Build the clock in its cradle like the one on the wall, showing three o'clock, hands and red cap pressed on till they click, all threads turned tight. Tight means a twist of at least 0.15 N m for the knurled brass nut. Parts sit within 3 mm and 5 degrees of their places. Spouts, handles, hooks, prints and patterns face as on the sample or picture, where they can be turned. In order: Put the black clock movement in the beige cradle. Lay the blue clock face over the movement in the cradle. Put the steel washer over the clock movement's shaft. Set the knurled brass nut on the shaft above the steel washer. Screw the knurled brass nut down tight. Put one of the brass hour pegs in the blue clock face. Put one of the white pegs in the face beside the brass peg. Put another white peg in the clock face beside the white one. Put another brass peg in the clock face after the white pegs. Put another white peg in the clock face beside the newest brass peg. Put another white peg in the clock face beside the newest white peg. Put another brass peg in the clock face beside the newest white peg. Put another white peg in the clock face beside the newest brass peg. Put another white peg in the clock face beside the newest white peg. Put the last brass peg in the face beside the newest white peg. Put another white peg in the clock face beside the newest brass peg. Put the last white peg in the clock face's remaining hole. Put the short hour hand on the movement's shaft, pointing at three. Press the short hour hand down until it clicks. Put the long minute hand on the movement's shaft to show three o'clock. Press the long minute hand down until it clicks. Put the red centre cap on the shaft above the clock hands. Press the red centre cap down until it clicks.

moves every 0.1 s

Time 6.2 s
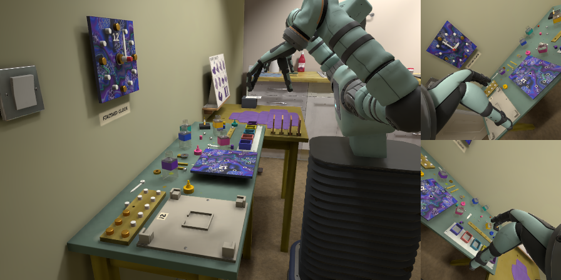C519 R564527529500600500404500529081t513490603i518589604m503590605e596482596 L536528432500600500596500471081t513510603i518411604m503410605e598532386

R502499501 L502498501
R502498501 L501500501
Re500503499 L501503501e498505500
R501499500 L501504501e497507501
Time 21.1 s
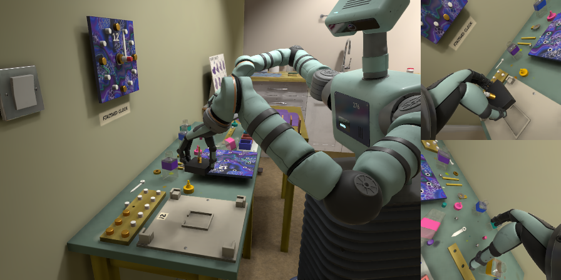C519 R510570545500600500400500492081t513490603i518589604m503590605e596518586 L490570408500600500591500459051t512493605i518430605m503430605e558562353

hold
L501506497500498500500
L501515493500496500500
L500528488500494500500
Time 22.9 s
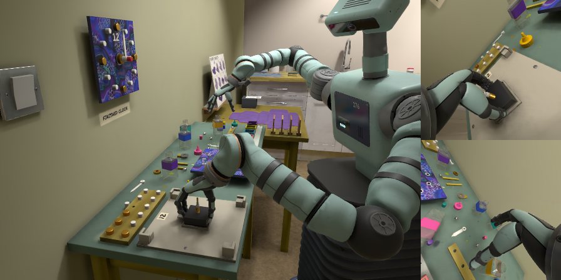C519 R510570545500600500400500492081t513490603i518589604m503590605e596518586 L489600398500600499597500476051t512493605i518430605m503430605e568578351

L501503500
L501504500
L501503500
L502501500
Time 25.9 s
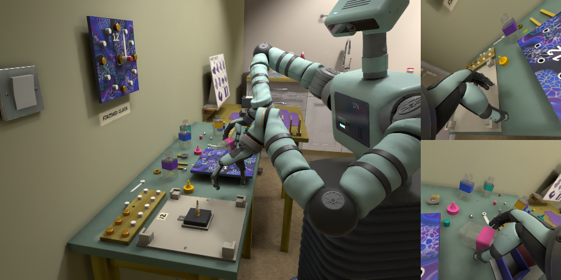C519 R517597519467593482452500588062t513502605i518577605m503577605e556514565 L512595430499600501597500525062t513498605i518423606m503424605e557577366

R501509501e490493487 L530492539500482499500e462435525
R502504501e495497494 L524494528500485499500e472440524
L520495522500489499500e479437525
L519496521500491498500e484408534
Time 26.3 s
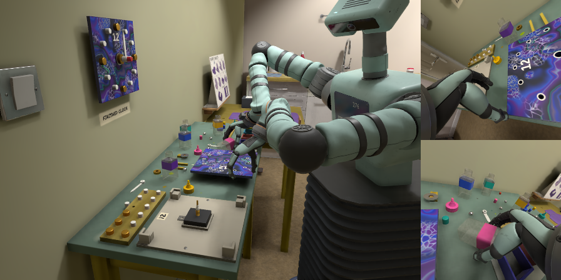C519 R517599520467593482452500588062t513502605i518577605m503577605e554512562 L523593443499600499590501543062t513498605i518423606m503424605e543549377

L515497517501491498500e497391545
R501498500 L511498512501492499500e510408548
L507498508501494500500e512444537
Le507478517
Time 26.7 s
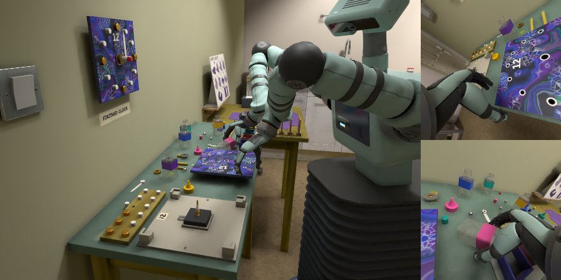C519 R517599520467593482452500588062t513502605i518577605m503577605e554512562 L526593448499600500585501552062t513498605i518423606m503424605e545511396

hold
hold
hold
Rt500505500i500494500m500495500
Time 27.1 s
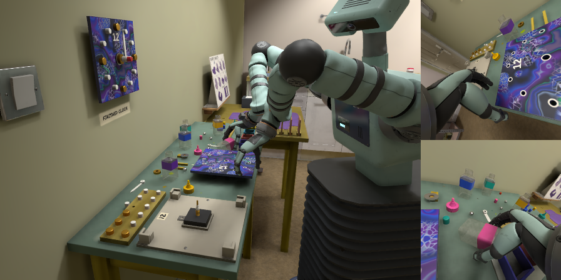C519 R517599520467593482452500588062t513502605i518577605m503577605e554512562 L526593448500600500585500552062t513498605i518423606m503424605e546510397

Rt500511500i500488500m500489500
Rt500512500i500487500m500488500
Rt500511500i500495500m500490500
Rt500503500i500495500m500495500
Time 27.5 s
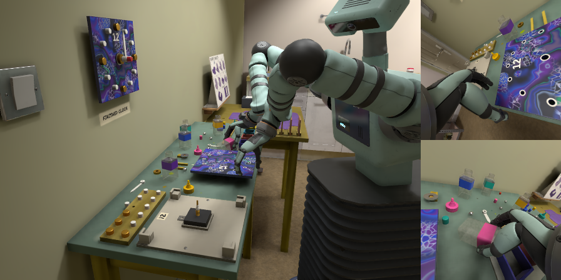C519 R517599520467593482452500588038t513514605i518565605m503565605e554512562 L526593448500600500585500552062t513498605i518423606m503424605e546510397

Rt500503500m500497500 L501499499
Rm500499500
Rt500507499i500496499m500498499
Rt501512498i500494499m500496499
R501498499
R501495499501500498500t501513498i500492499m500494499
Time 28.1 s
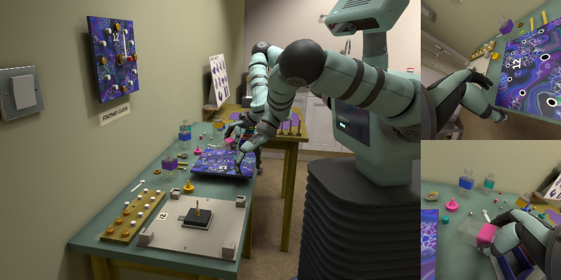C519 R517599520467593482452500588036t513515604i518563605m503564605e554512562 L526593448500600500585500552062t513498605i518423606m503424605e545510397

R500491499503500495500i500491499
R499488498505500491500
R498487497506501488500
R497488497507501486500
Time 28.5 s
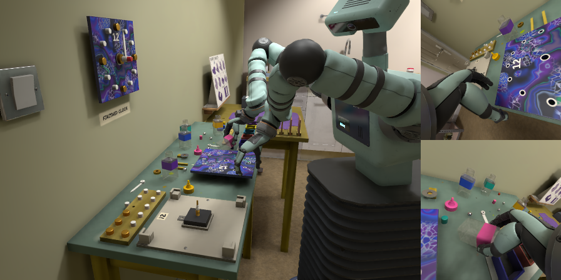C519 R517595520479597488453501588035t513515605i518562605m503563605e554508559 L526593448500600500585500552062t513498605i518423606m503424605e545510397

R496490496508501485500
R496493495508501484500
R496494495508501484500t500511498i499493499
R496495496508501485500m500495499
